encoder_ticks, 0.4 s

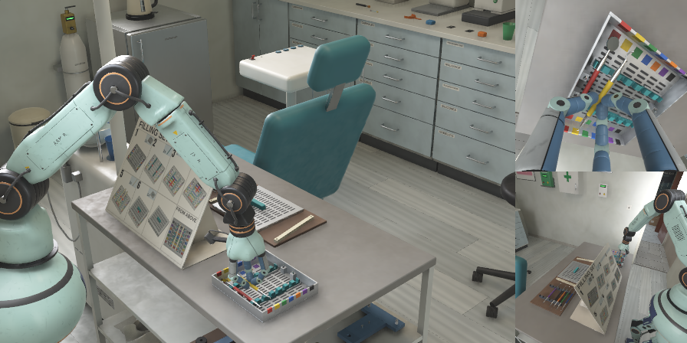R joints 46 38 101 15 34 -58, 372 -372 44, 11 0 -99, 99 0 11, 4, tips 0 -13 146, 7 5 144, -6 5 144. Torso joints 305. Base. Camera -466 -1467 1015, 56 70 -44, 77 -63 -3
2573,2480,3195,2224,2435,1384,4,0,-13,146,7,5,144,-6,5,144,305,0,0,2048

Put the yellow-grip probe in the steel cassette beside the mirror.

2570,2498,3187,2221,2429,1387,0,0,-5,142,1,0,141,-2,1,140,305,0,0,2048
